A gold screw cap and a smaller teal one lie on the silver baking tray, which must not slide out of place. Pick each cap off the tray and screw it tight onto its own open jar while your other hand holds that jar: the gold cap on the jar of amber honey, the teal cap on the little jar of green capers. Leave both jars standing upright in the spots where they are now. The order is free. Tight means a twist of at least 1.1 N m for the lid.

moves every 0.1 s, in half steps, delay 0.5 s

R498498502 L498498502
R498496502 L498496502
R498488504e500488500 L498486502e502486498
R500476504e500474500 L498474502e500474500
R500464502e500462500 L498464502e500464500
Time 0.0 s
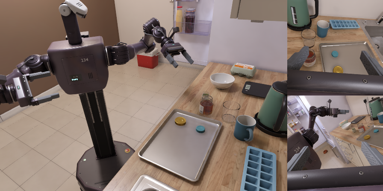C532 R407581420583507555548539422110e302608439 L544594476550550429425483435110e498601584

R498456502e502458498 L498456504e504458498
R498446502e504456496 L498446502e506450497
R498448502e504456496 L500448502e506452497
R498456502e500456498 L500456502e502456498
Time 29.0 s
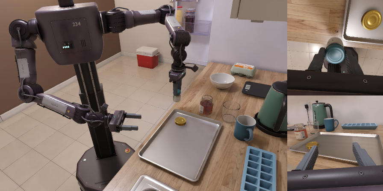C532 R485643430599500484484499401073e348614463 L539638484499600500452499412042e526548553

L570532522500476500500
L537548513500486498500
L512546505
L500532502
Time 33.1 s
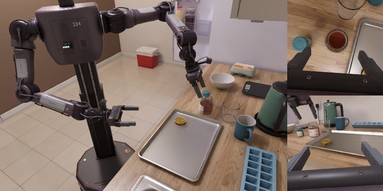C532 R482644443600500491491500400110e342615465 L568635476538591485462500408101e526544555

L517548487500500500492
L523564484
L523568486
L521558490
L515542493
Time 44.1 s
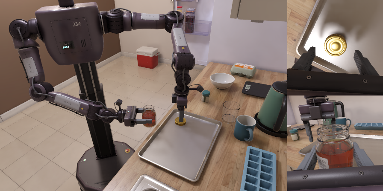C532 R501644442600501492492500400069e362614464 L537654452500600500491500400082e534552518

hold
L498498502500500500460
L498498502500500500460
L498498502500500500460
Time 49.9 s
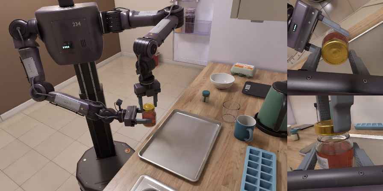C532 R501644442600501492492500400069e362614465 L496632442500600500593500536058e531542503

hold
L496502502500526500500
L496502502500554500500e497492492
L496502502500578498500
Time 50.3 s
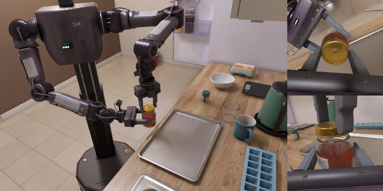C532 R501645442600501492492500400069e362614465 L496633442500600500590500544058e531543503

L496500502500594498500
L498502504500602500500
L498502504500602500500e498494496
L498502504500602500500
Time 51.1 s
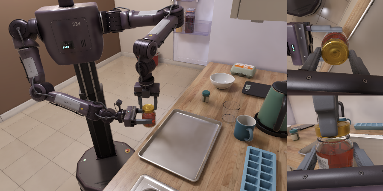C532 R501645441600501491491500400069e362614465 L496633442500600500597500474058e531542502

L496500504500604500500
L496502504500602500500
L496502504500604500500e498490496
L496500504500604500500
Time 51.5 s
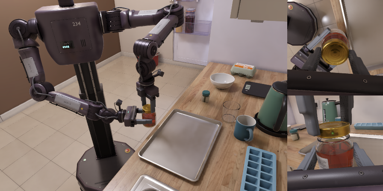C532 R501645442600501491491500400069e362614465 L496633442500600500552500414058e531541502

L496500504500604500500
L496500504500604500500
L496500504500604500500e500492498
L496500504500602500500
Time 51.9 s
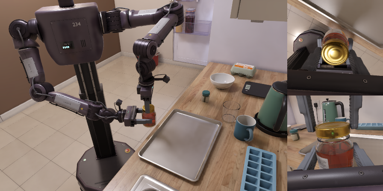C532 R501644442600501491491500400069e362614465 L496633442500600500478500402058e531539502

L498500504500602500500
L498500504500602500500e497492494
L498500504500602500500
L496500502500602500500
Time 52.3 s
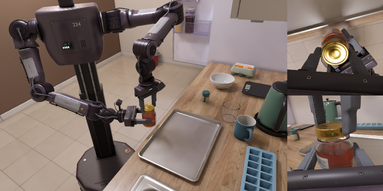C532 R501644442600501491491500400069e362614465 L496633442500600500417500445058e531538501

L496500502500602500500
L498498502500600500500e495488492
L498498504500602500500
L496498504500606500500e500504498
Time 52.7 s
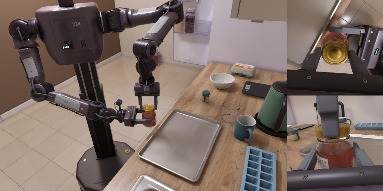C532 R501644442600501492492500400069e362614465 L496633442500600500402500519058e530536501

L494500503500600500500
R499496506500494500500 L496500504500566500500
hold
hold
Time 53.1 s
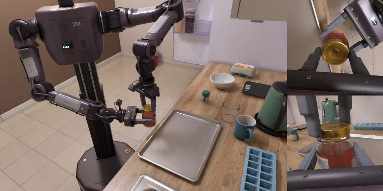C532 R501644441600501491491500400069e362614466 L496633442500600500434500575058e530534501

hold
R498496504500490500531
L494498503500510500500
hold
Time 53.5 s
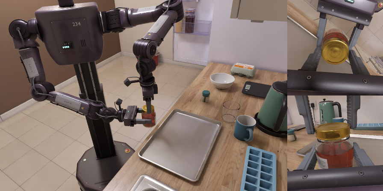C532 R501644441599501487487500401069e362615467 L496633442500600500495500600058e530535501

L496498504
hold
hold
R496502504500496500500
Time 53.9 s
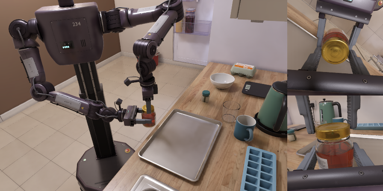C532 R501644441599501487487500401069e362615467 L497633442500600499498501600058e530535501

hold
R488500503
R470500503
R447500505
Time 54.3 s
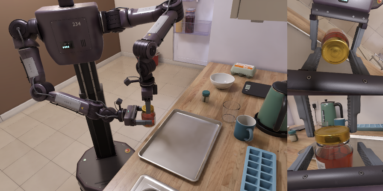C532 R501643441599500489489500401093e362614466 L496634442500600500503500600058e530535501

R425498508
R423498509 L501494514500496500500
R439498509 L513490537500490500500
R465498507 L530488569500482500500
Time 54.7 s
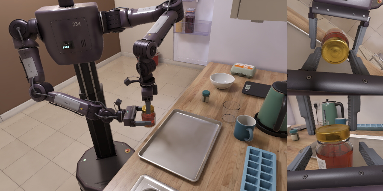C532 R499644442600500491491500400100e361614465 L496634442500600500503500600058e530535501

R488498505 L546484596500474500500
L540484590500476500500
R498498504 L520488552500486500500
L504492520502492498500
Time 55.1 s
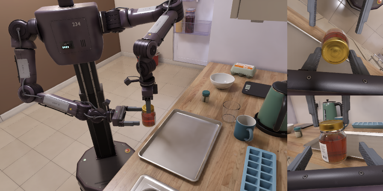C532 R485644443600500491491500400100e347615465 L497633444500600500501500600058e531535502

L501492508
L503494512500496500500
L505494516
L506494521500496500500
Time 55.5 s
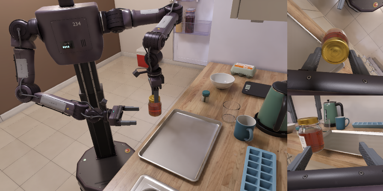C532 R483644444600500491491500400100e343615466 L505631460500600499486501599058e534543525

L506492521500496500500
L505494516500494500500
L503494514
L501494514500496500500e499504514
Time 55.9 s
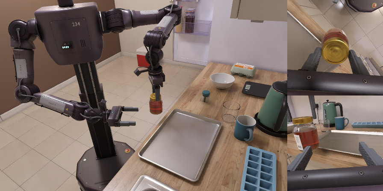C532 R482644443600500491491500400100e343615466 L507631464500600500481500598058e533545530

Re504498498 L503494514500496500500e497492516
Re504502498 L506494519500496500500e497486516
L508492521500496498500
L508490521500494498500
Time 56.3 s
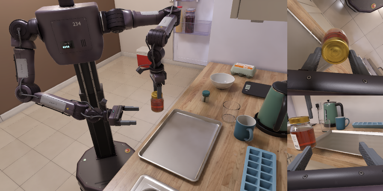C532 R482644444600500491491500400100e343615466 L509630468500600500477500597058e532548535

L519490532500488500500
Re502500498 L549488560500474500500e474482574
L580488575500464500500e465460585
L603492563500458500500e471450558
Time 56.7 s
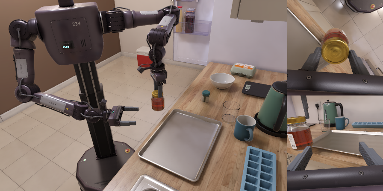C532 R482644443600500491491500400100e343615466 L510630471500600500475500597058e532548538

R498498502 L616494532500458498500e489452515
L621498496500460498500e508464475
L617504472500464498500e522492450
L614506458500466498500
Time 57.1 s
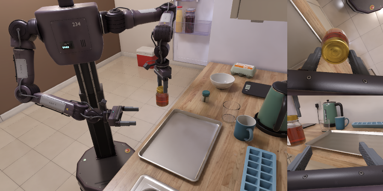C532 R482644443600500491491500400100e343615466 L518629480500600500461500592058e528545548

L610506453498468498500
L608508457498470498500
L589520466500474498500
L554540477500484500500
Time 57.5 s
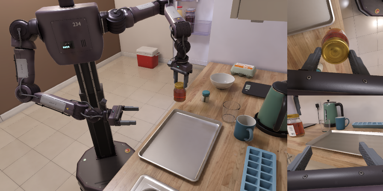C532 R482644444600500491491500400100e343615465 L544629485499600500435500576058e525535553

L525550486500492500500
L506542495
L496526500
hold
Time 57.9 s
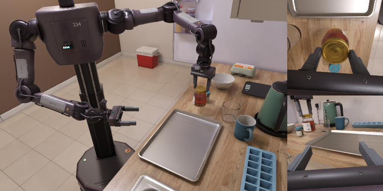C532 R482644443600500491491500400100e343615465 L569632475500600500419500558058e531543539

hold
L496500502
hold
L496502502500500500538
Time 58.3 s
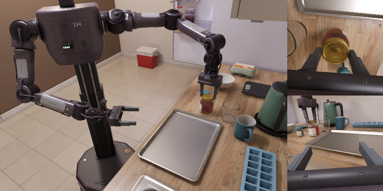C532 R482644443600500491491500400100e342615465 L575642473500600500415500553058e533551530

hold
hold
hold
hold
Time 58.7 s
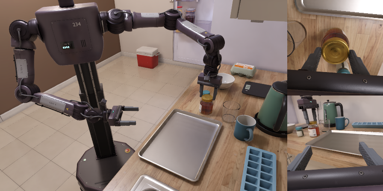C532 R482644443600500491491500400100e342615465 L575643473500600500415500553058e533551530

hold
L496496502
hold
L498488502
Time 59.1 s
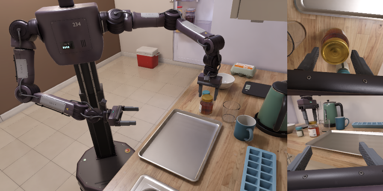C532 R482644443600500491491500400100e343615465 L575643473500600500415500553075e533551530

L498468502
L496440502498500496500
L494414503495500488500
L494404505490500477500
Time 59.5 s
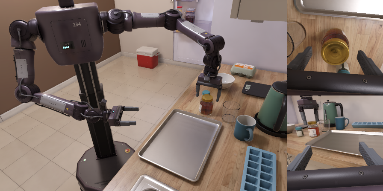C532 R482644443600500491491500400100e343615465 L575643473500600500415500553096e533551529

L492414505487500467500e482454569
L490432505485500465500e476462568
L490452503486500471500e480476550
L494470501492500481500e485484533
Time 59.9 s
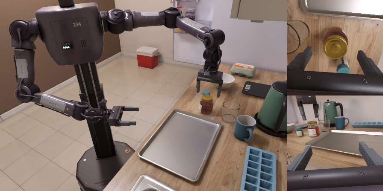C532 R482644443600500491491500400100e343615465 L575634472502600499415503553096e533549532

L498486500497500492500
hold
L496498500500500500500
hold
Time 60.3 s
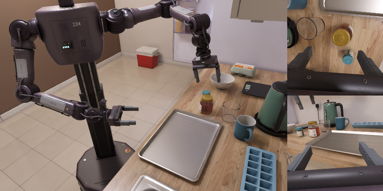C532 R482644444600500491491500400100e343615465 L573617473526596489419528552096e529539547

L496496504
hold
hold
hold
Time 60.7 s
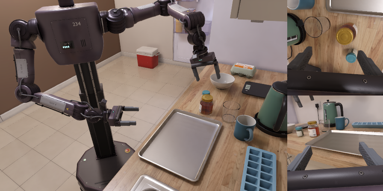C532 R482644443600500491491500400100e343615465 L573615473532594487421534551096e527536551

hold
hold
hold
hold
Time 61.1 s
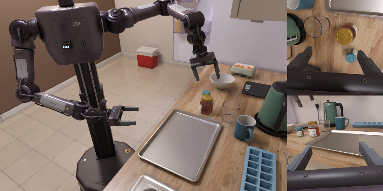C532 R482644443600500491491500400100e343615465 L573615473532594487421534551096e527536551

hold
hold
hold
hold
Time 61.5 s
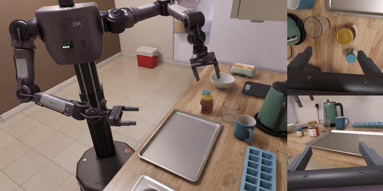C532 R482644443600500491491500400100e343615465 L573615473532594487421534551096e527536551

hold
hold
hold
hold
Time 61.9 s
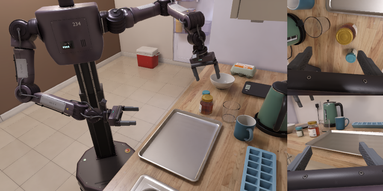C532 R482644443600500491491500400100e343615465 L573615473532594487421534551096e527536551

done
